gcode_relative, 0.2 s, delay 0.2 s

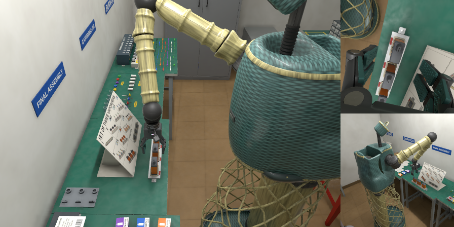R 511 -146 172, 0 0 -100, 99 -12 0, 80. Base. Camera 535 809 1104, -9 -79 -60, -99 11 0

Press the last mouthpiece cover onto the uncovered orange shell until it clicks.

G91 G1 X-0.2 Y0.3 Z1.4
